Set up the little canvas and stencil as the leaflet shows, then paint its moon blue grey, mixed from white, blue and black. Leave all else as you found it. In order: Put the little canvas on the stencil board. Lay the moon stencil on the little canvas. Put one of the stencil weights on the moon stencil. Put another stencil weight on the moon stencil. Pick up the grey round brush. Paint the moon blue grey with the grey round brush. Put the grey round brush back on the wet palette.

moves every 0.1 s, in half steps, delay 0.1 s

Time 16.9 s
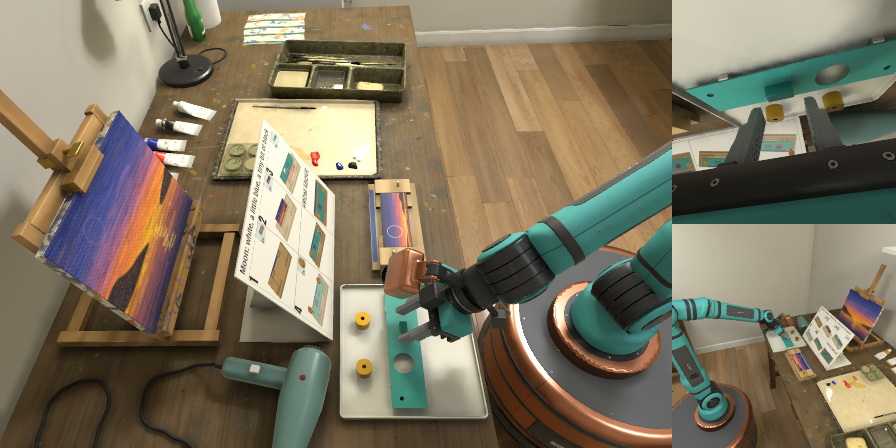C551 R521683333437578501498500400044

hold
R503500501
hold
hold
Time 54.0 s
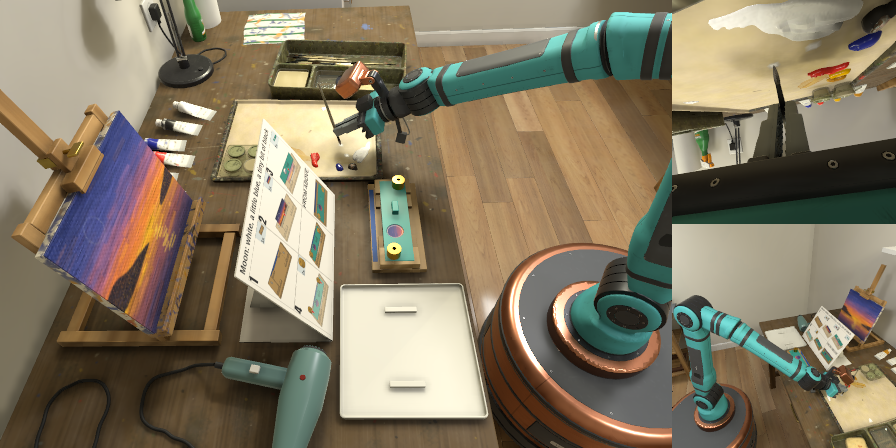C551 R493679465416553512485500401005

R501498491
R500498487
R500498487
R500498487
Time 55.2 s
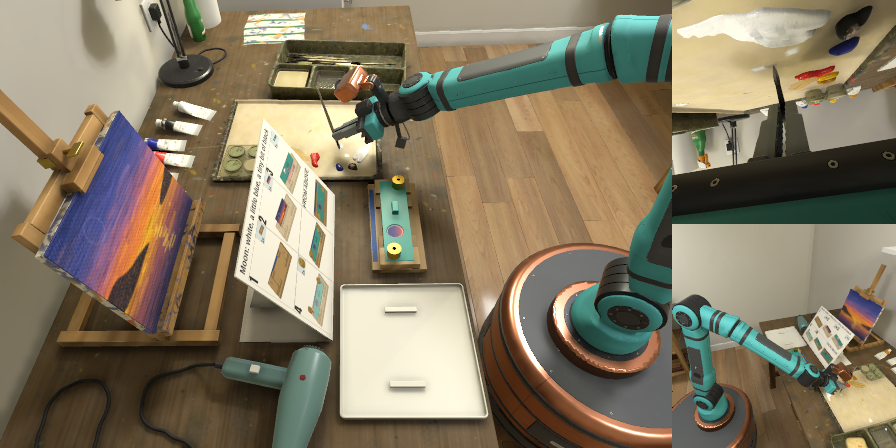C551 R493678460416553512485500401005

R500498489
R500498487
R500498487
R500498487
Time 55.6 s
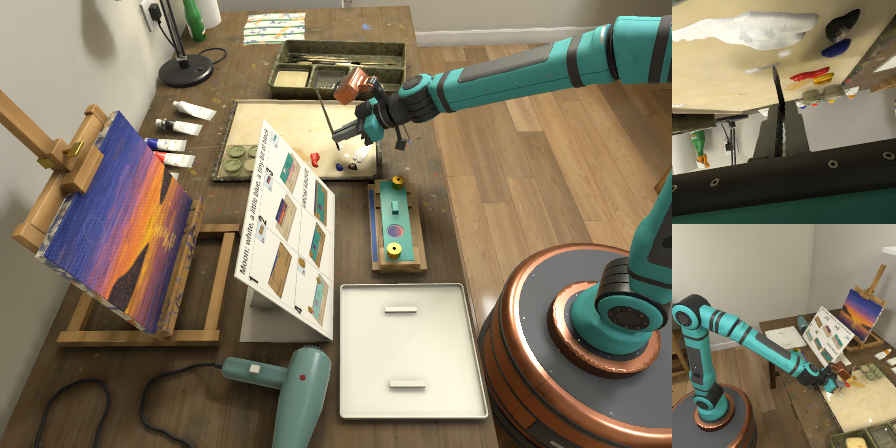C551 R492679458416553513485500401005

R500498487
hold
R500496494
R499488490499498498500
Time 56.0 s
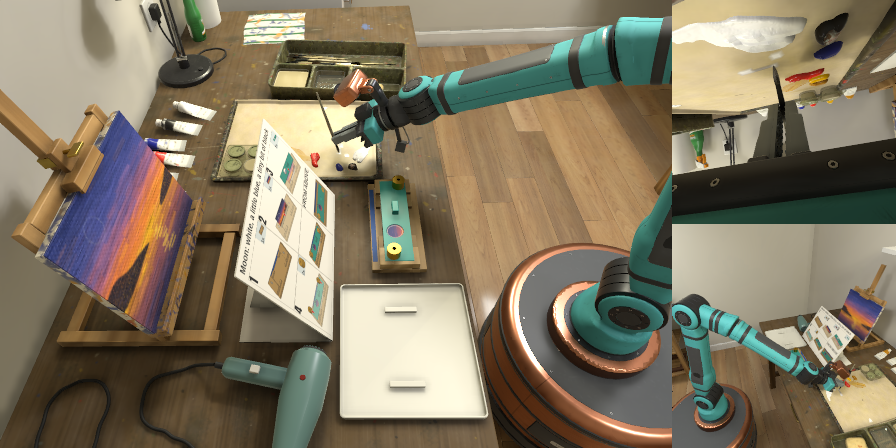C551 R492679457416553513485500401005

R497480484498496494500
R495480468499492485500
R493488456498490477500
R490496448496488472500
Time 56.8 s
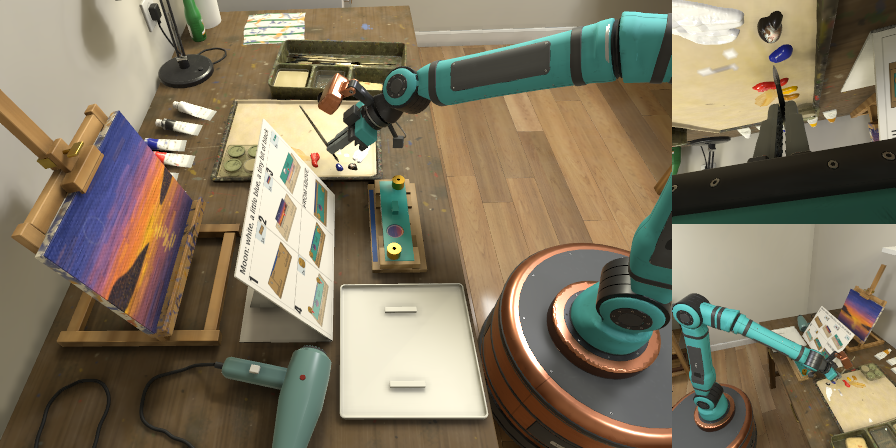C551 R490677446427569504494500400005

R506508487
R508500487
R510496486500498500500
R511488496500500500500
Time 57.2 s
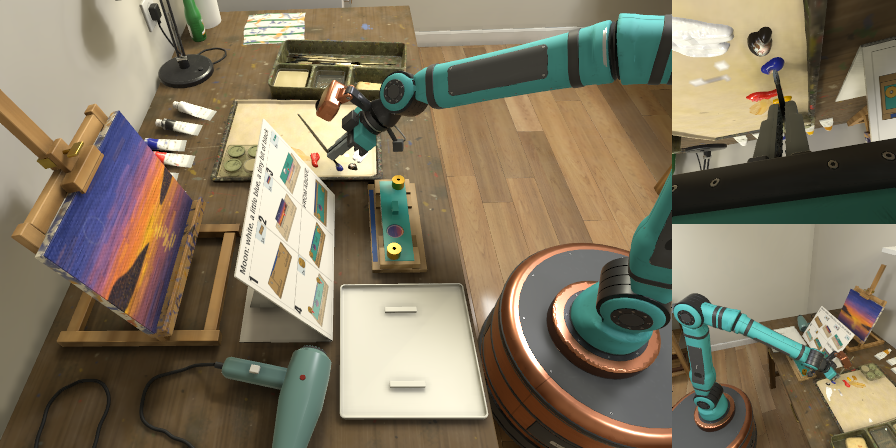C551 R490679443430572503496500400005

R513480508
R519478523500504500500
R523484534500506500500
R519490529500506500500
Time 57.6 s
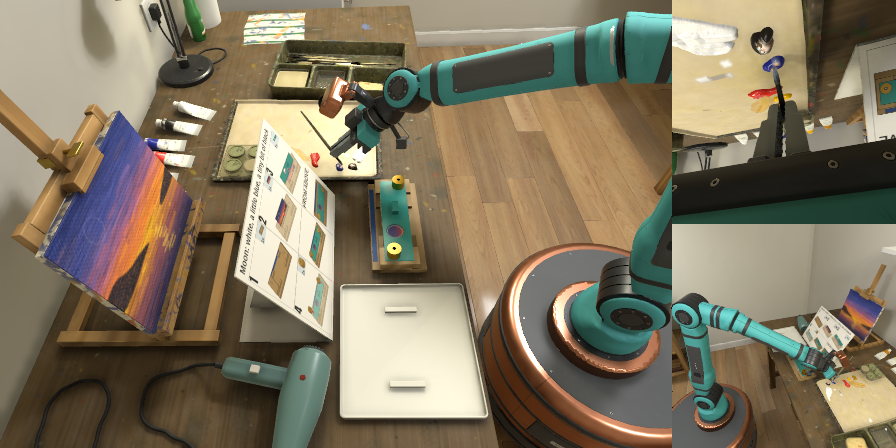C551 R492677444431572503495500400005

hold
hold
R502498499
hold
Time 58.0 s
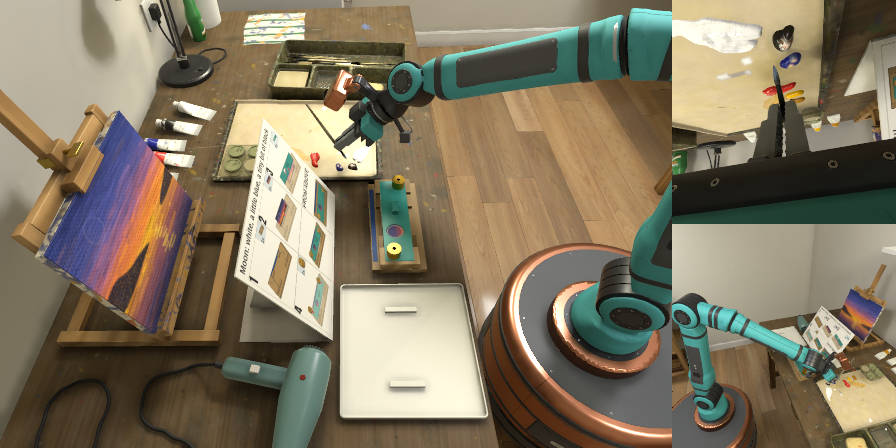C551 R494676448431572505493500400005

hold
hold
R489496517501502504500
R474496535501502510500
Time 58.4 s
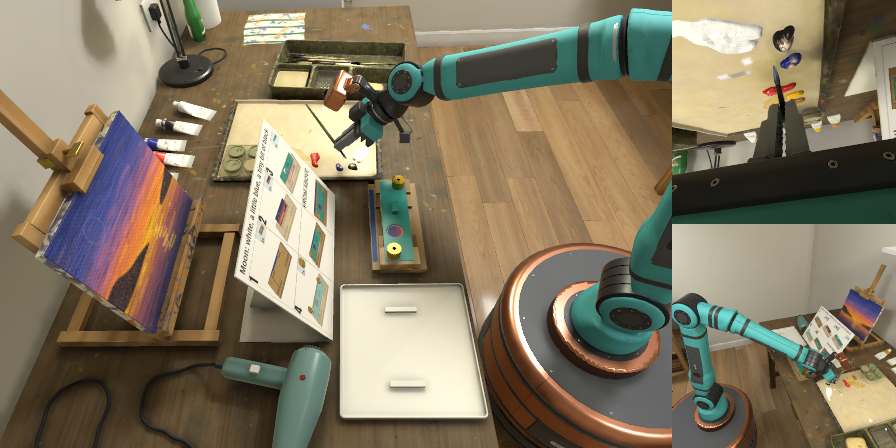C551 R494676448431572505493500400005

R454496561502504516500
R440496576504506522500
R431496588504506524500
R428494591505506526500
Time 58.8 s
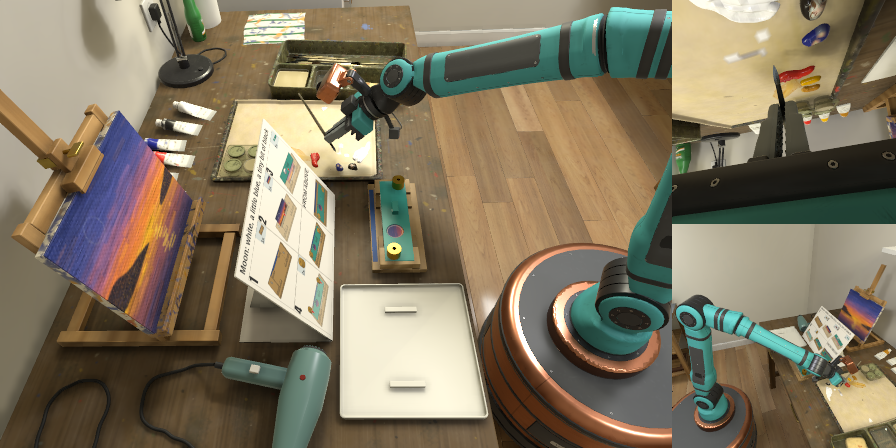C551 R488676455426567506491500400005

R429494593505506526500
R432496590505508526500
R444502575504506522500
R460508554502504518500
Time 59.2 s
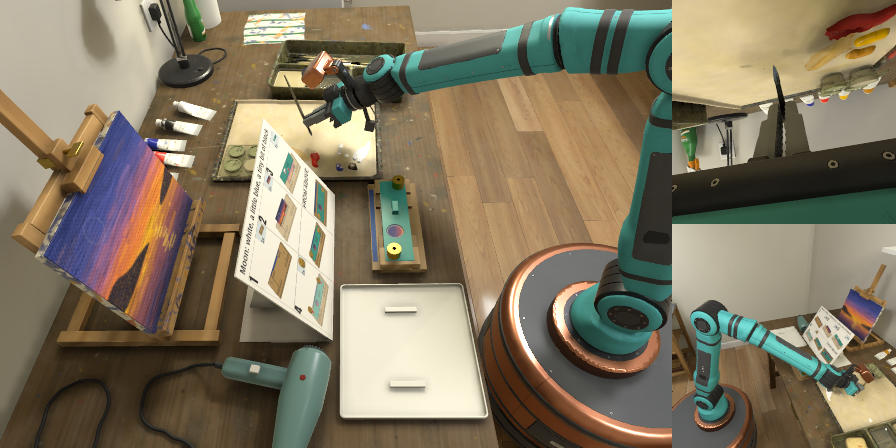C551 R473676473417554511487500401005

R478510529
R491508512502502506500
hold
hold
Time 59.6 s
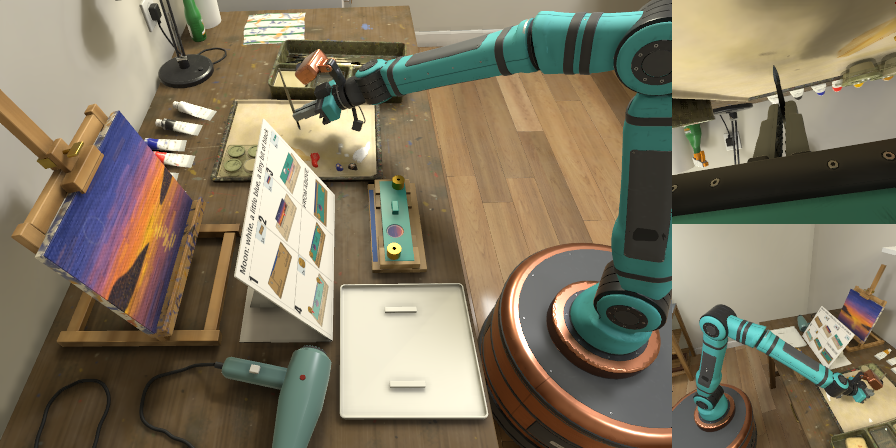C551 R467678480413547513485500401005

hold
R502498495
R502498493
R501498491
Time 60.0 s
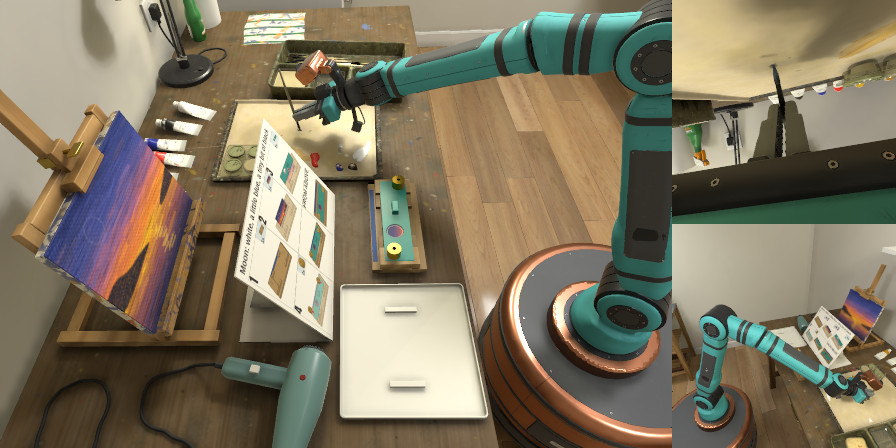C551 R467678480413547513485500401005

R500498489
R500498489
R500498489
R499498490
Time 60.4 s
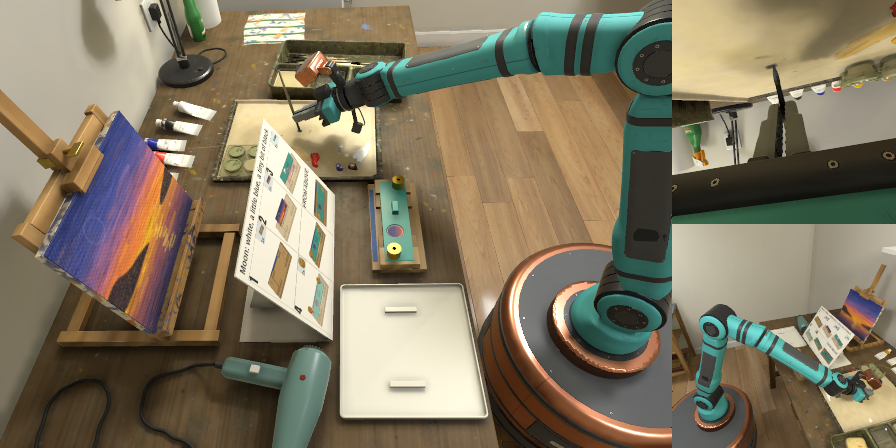C551 R467678479413547514485500401005

R499498490
R500498489
R500498489
R501498491
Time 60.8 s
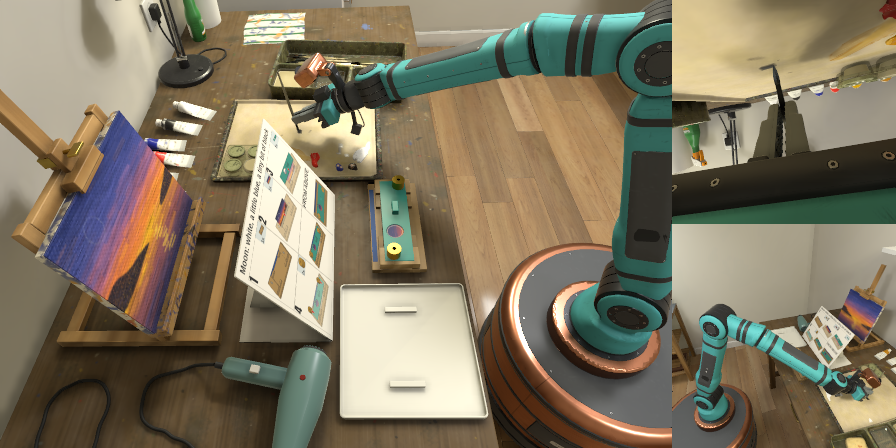C551 R467678477413547514485500401005

R501498491
R501498491
R500498489
R500498489
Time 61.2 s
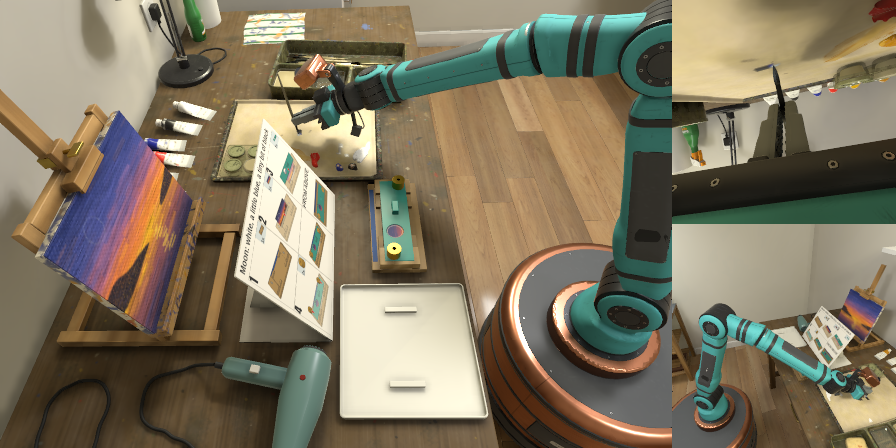C551 R466678476413547514485500401005

R501498491
R501498491
R499498492
R501498496
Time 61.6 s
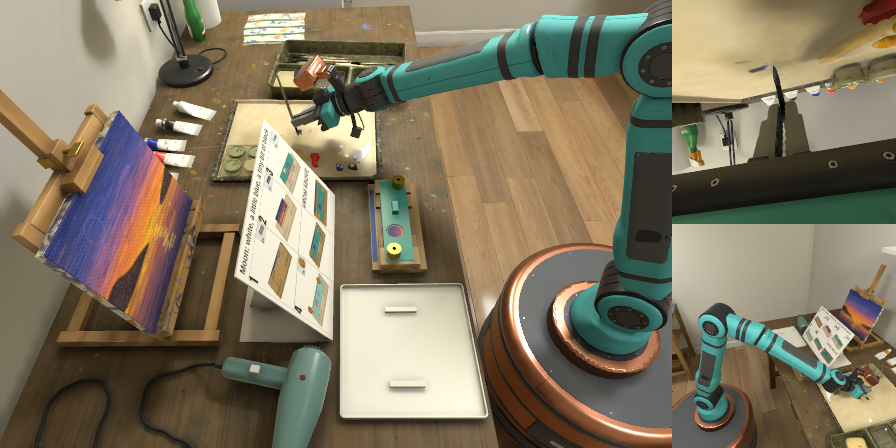C551 R466678475413547514485500401005

R503498501
R502498506
R503498508
R503498508
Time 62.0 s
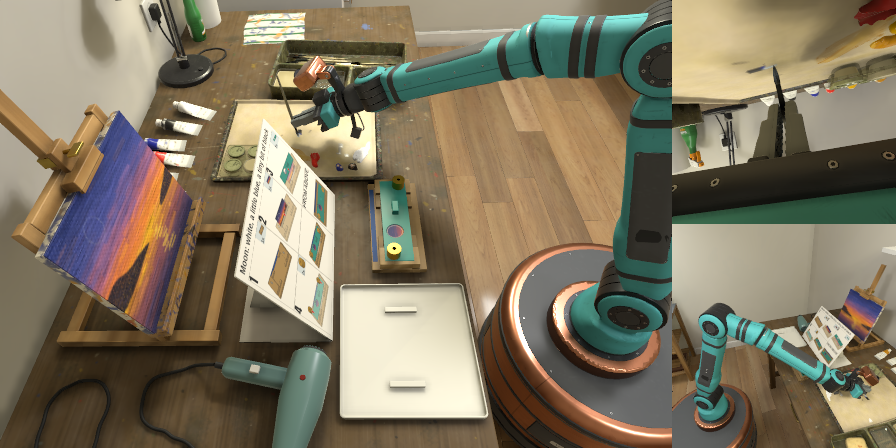C551 R466678474413547513485500401005

R503498509
R503498509
R503498509
R505498507
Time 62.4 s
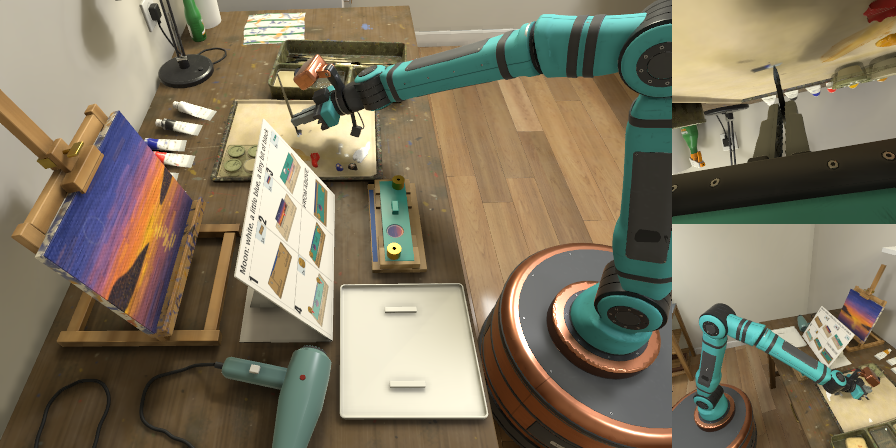C551 R466678476413547513485500401005

R505498507
R505498509
R503498509
R503498508
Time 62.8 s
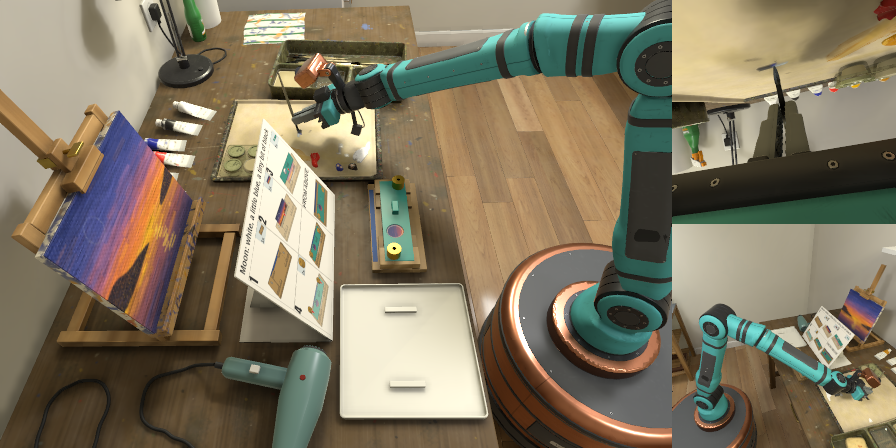C551 R467678477413547513485500401005

R503498508
R503498508
R503498508
R503498508
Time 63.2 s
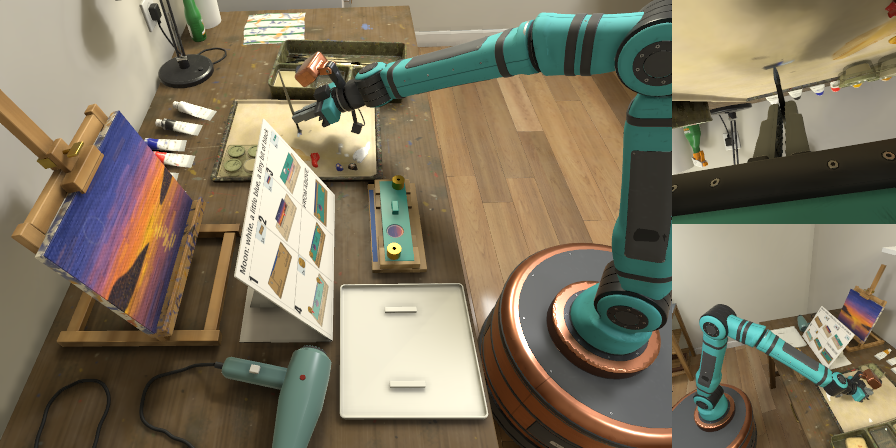C551 R467678479413547513485500401005

R503498508
R503498503
R501498497
R502498493
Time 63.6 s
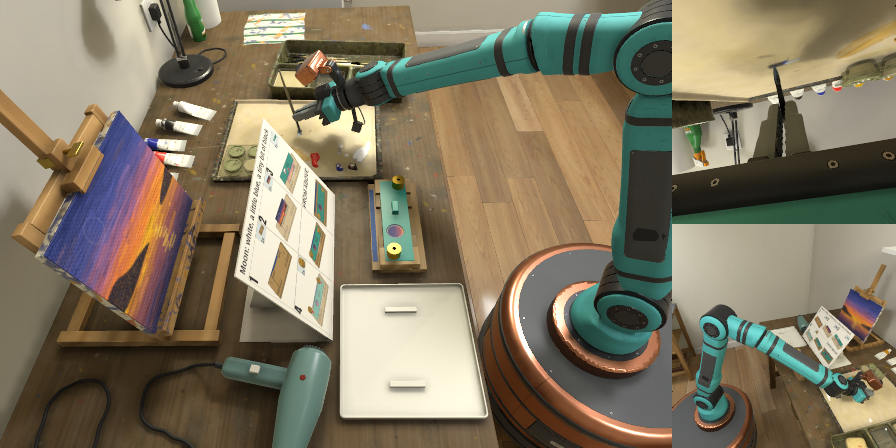C551 R467678480413547513485500401005

R501498491
R500498489
R500498487
R500498487
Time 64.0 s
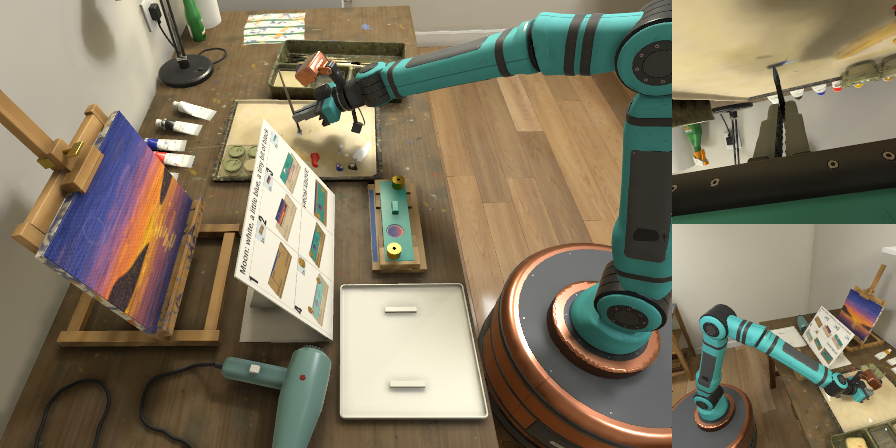C551 R467678479413547514485500401005

R500498487
R500498489
R500498489
R500498489
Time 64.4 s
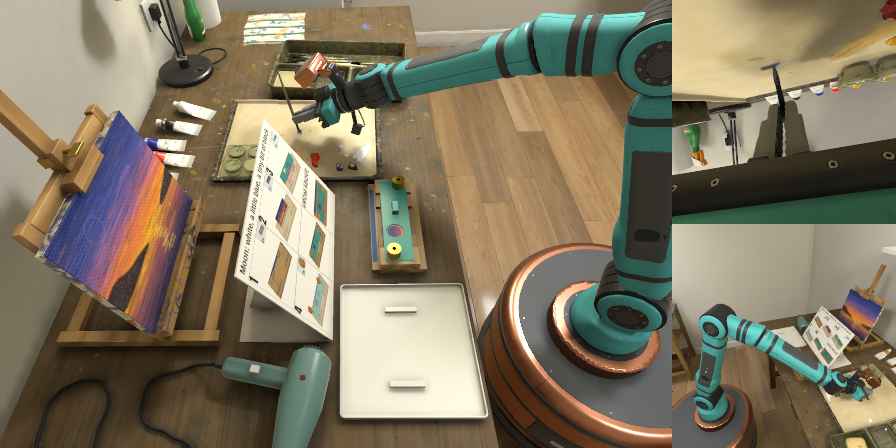C551 R467678478413547514485500401005

R500498489
R500498489
R499498490
R499498490
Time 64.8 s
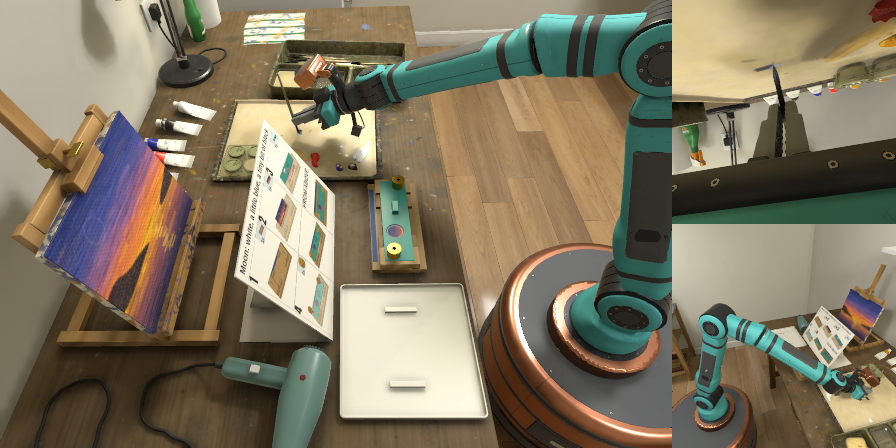C551 R467678476413547514485500401005

R500498489
R500498489
R500498489
hold
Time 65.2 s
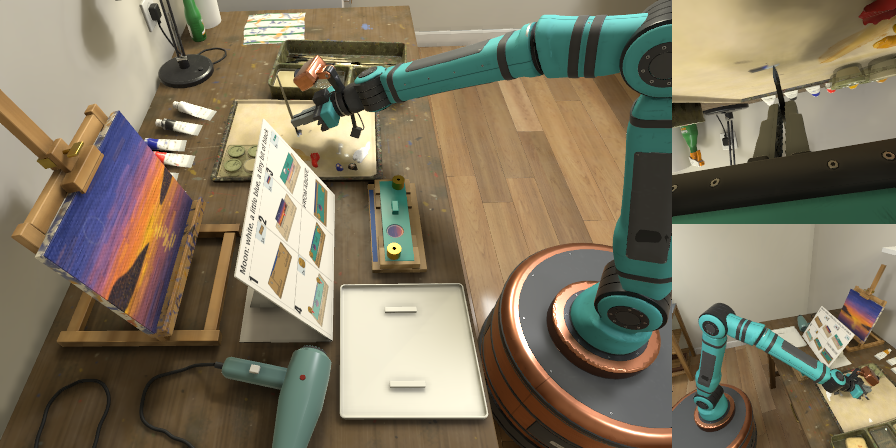C551 R466678475413547514485501401005

hold
hold
R502498499
R501498504
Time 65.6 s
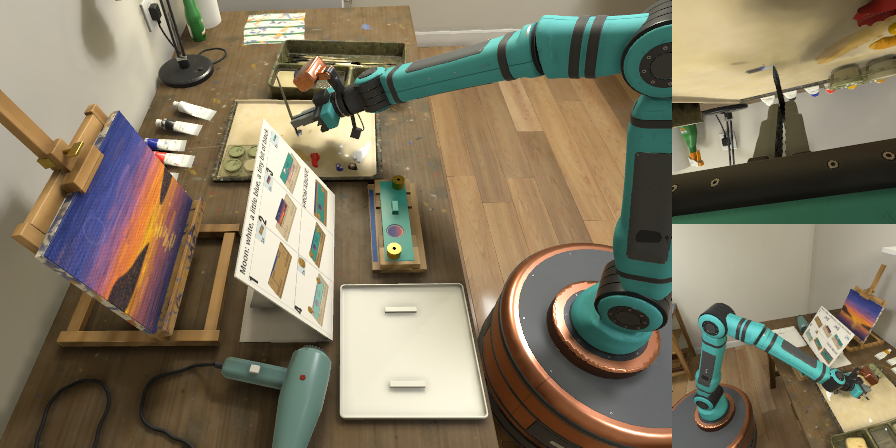C551 R466678474413547514485501401005

R502498506
R503498508
R503498508
R503498509
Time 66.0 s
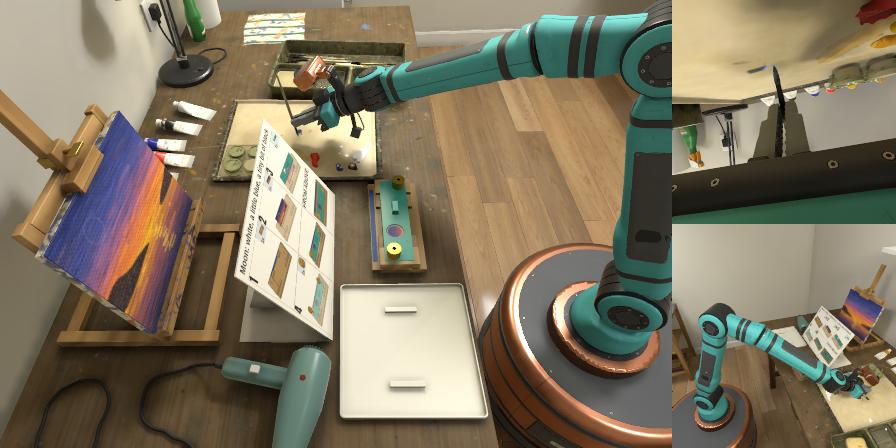C551 R466678475413547513485500401005

R503498509
R503498509
R505498507
R505498507
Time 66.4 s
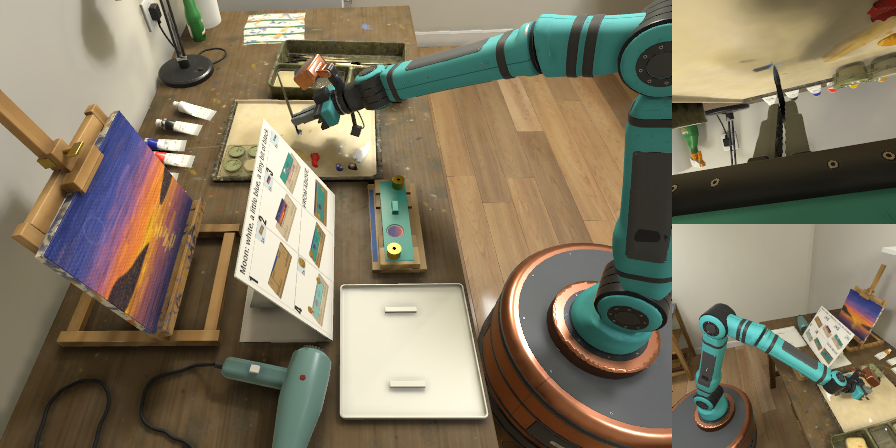C551 R466678476413547513485500401005

R505498507
R503498508
R503498508
R503498508
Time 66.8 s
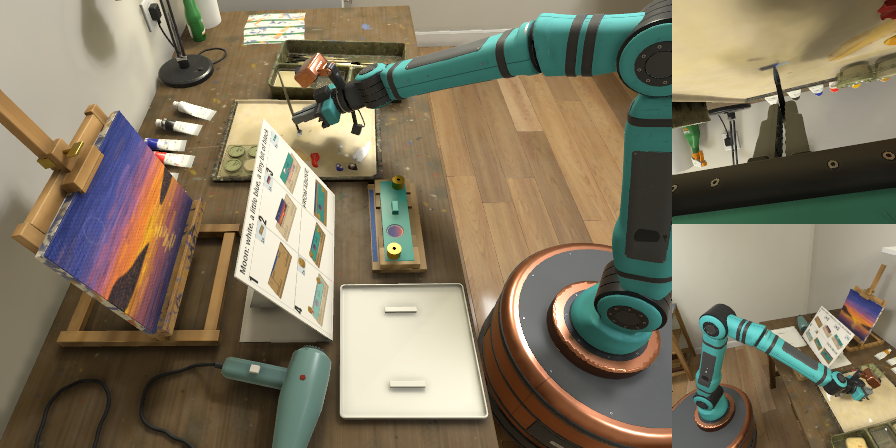C551 R467678478413547513485500401005

R503498508
R503498508
R503498508
R503498508
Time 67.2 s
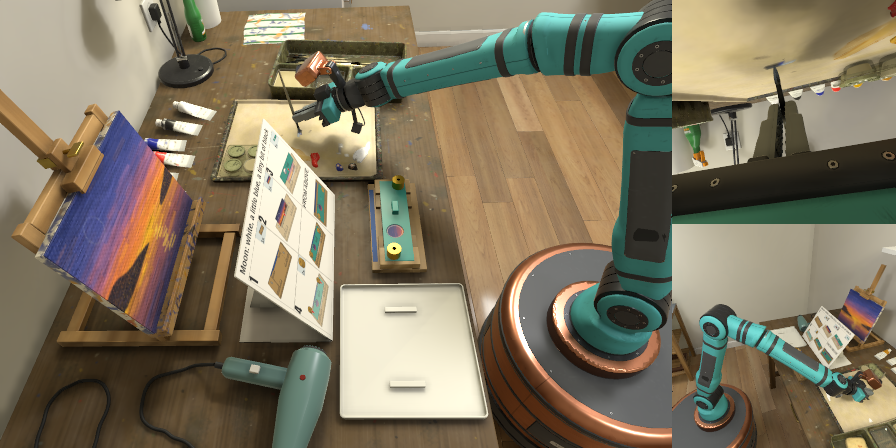C551 R467678479413547513485500401005

R503498503
R501498497
R502498493
R501498491
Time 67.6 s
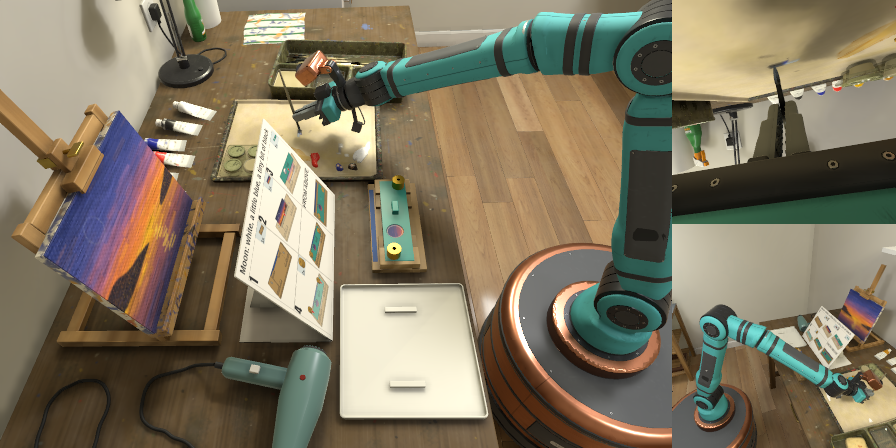C551 R467678480413547513485500401005

R500498489
R500498487
R500498487
R500498487
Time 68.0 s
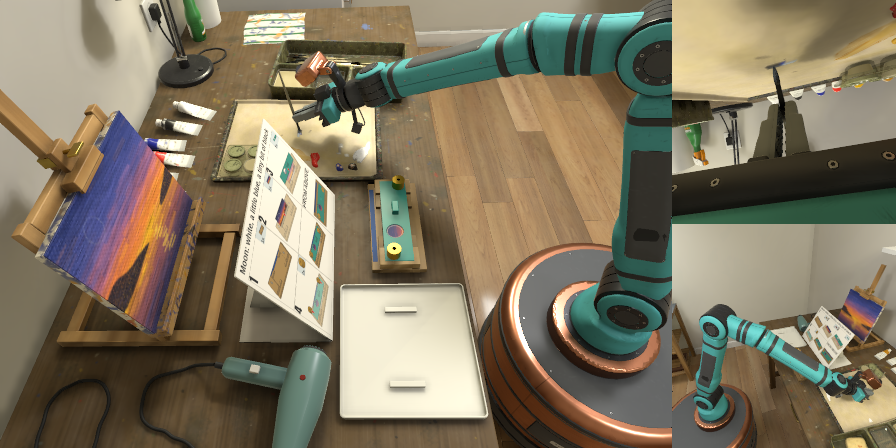C551 R467678479413547514485500401005

R500498489
R500498489
R500498489
R500498487
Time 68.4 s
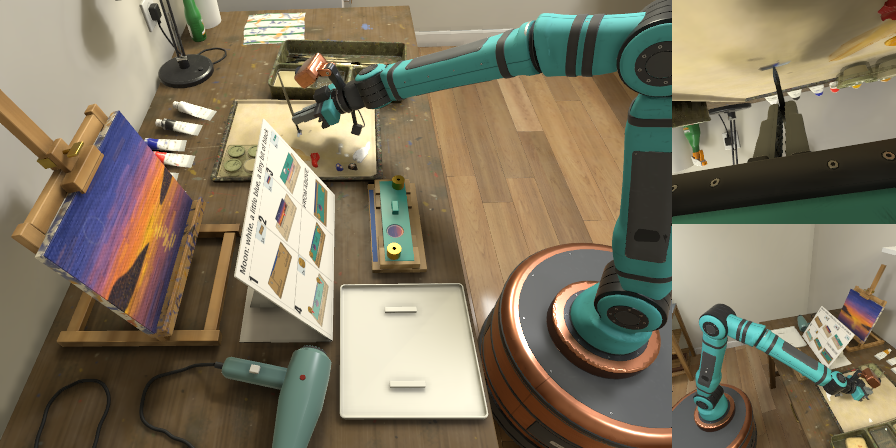C551 R467678477413547514485501401005

R500498487
R500498489
R499498490
R499498490
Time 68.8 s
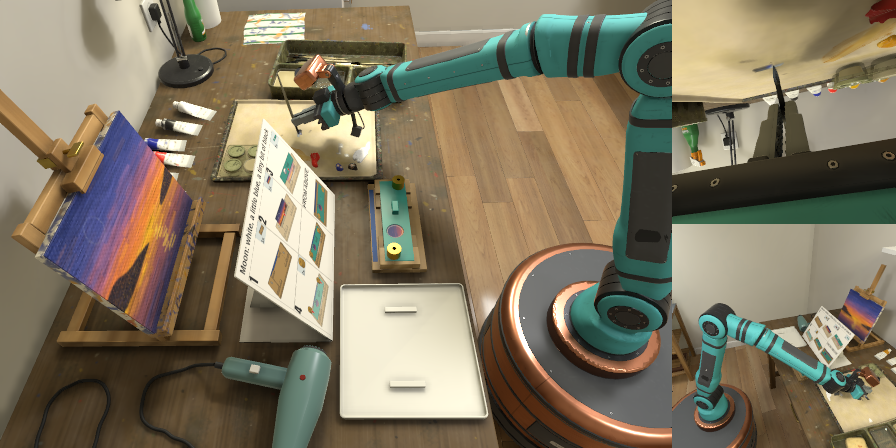C551 R466678476413547514485501401005

R500498489
R501498491
hold
R502498499
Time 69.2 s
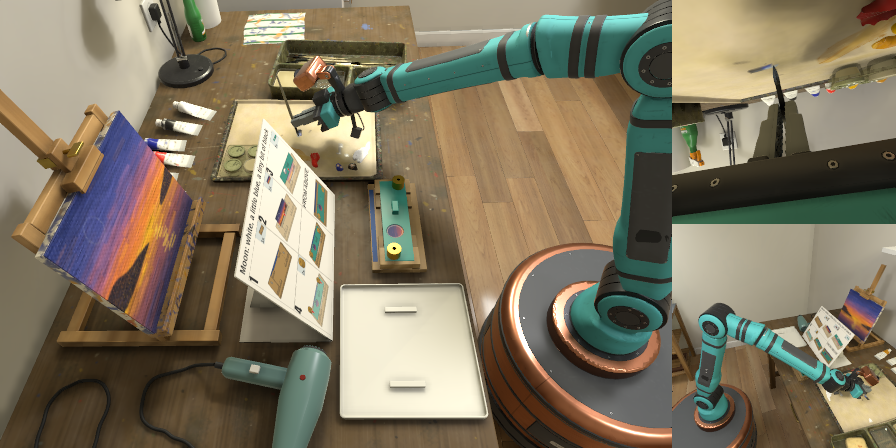C551 R466678474413547514485501401005

R501498504
R502498506
R503498508
R503498508
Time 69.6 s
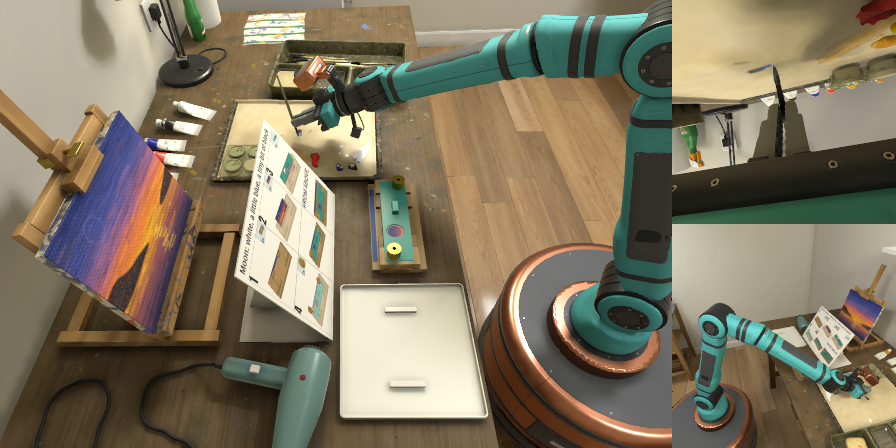C551 R466678475413547513485500401005

R503498509
R503498509
R503498509
R503498508
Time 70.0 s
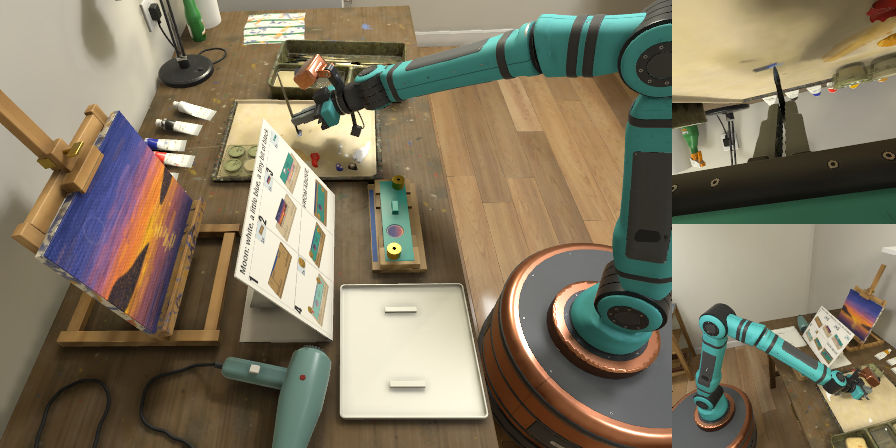C551 R466678476413547513485500401005

R503498508
R505498507
R505498507
R505498507
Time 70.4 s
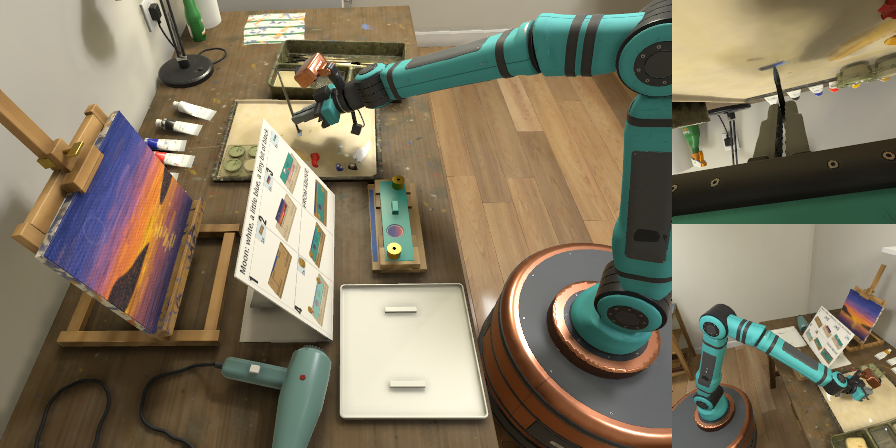C551 R467678478413547513485500401005

R503498508
R503498508
R503498508
R503498508
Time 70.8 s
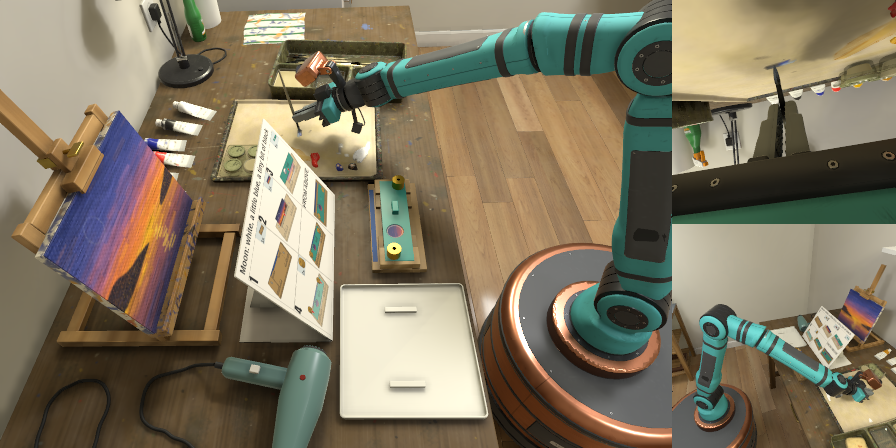C551 R467678479413547513485500401005

hold
hold
hold
R501498497
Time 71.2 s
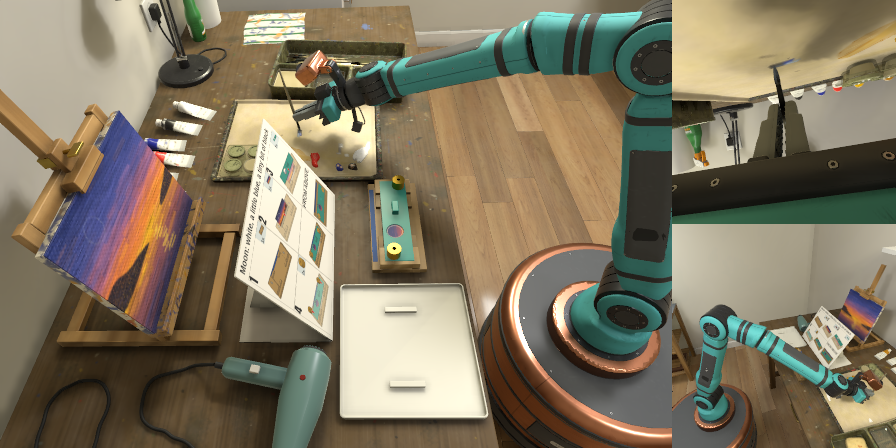C551 R467678480413547513485500401005

R501498496
R501498491
R500498489
R500498487
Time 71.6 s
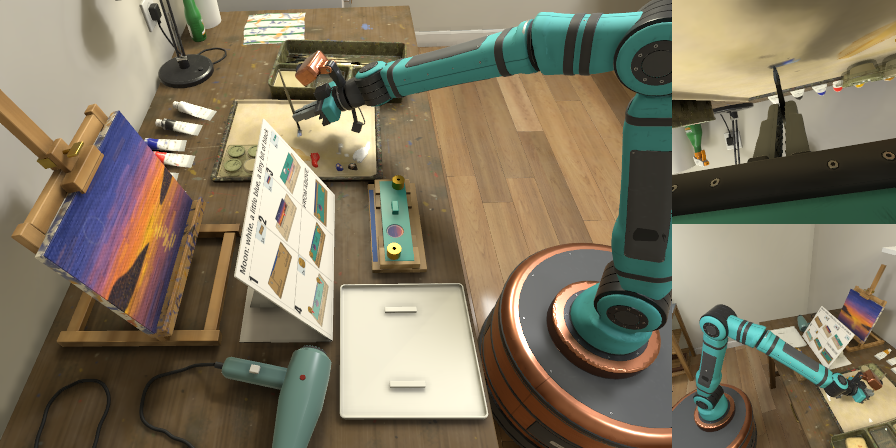C551 R467678480413547514485500401005

R500498487
R500498487
R500498487
R500498489
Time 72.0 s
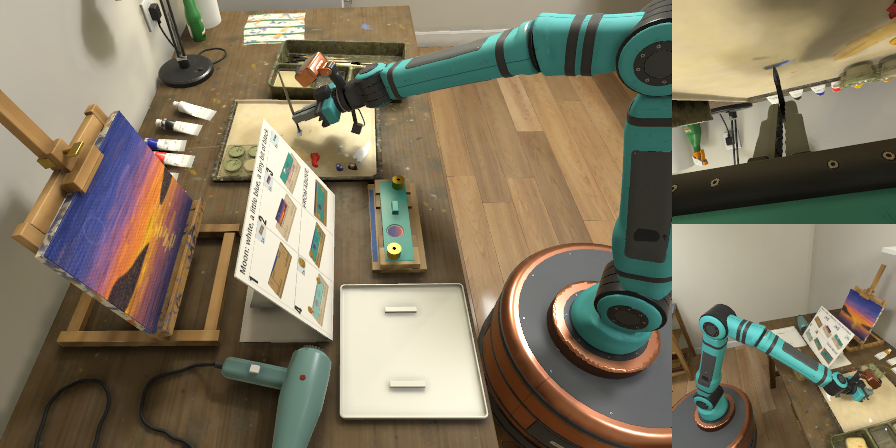C551 R467678478413547514485501401005

R500498489
R499498490
R498498488
R500498487
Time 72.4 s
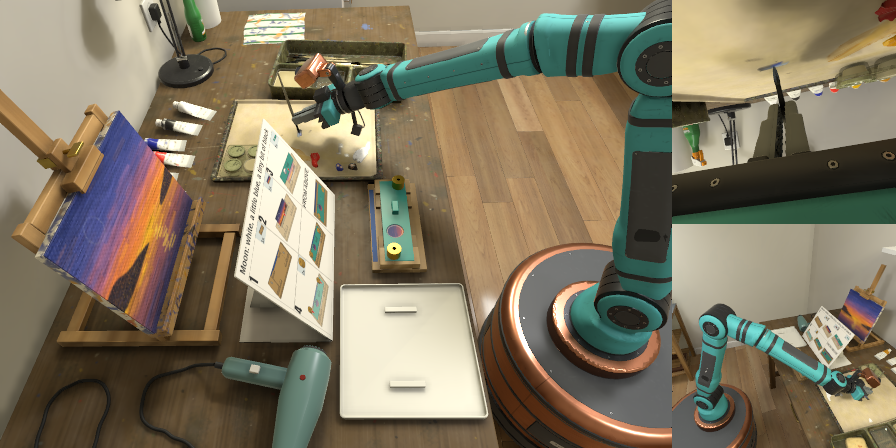C551 R467678477413547514485501401005

R500498489
R500498489
R500498489
R500498489
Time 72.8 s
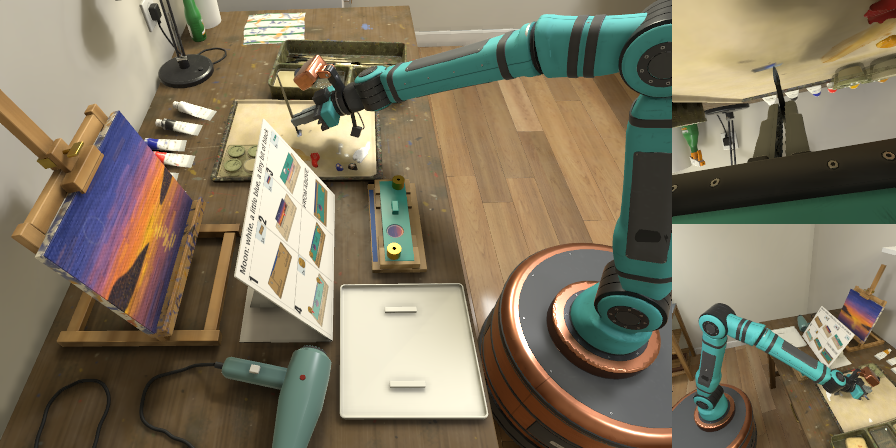C551 R466678476413547514485501401005

R500498489
R501498496
R502498499
R501498504
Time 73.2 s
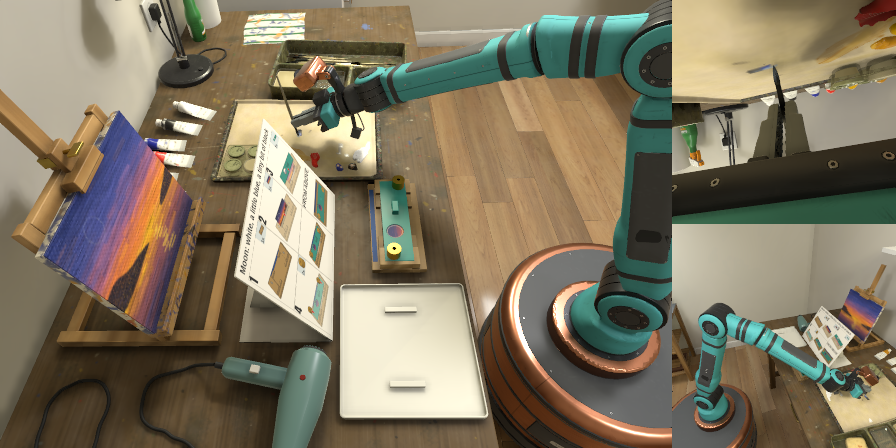C551 R466678474413547514485501401005

R502498506
R503498508
R503498509
R503498509
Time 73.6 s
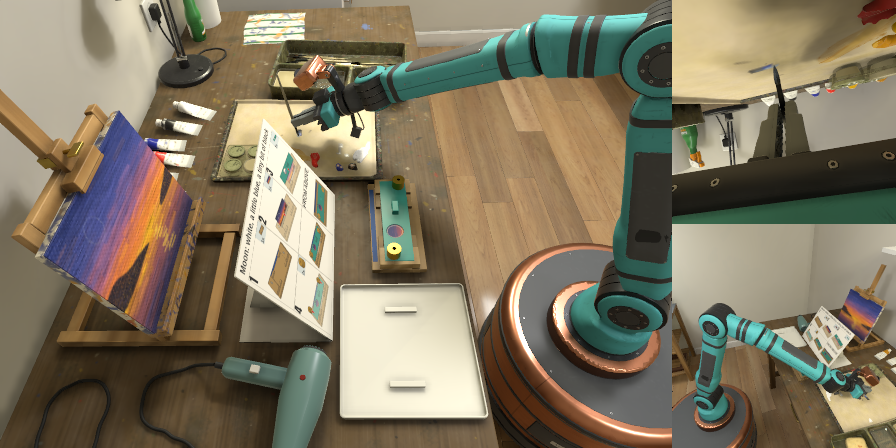C551 R466678475413547513485500401005

R503498508
R503498508
R505498507
R505498507
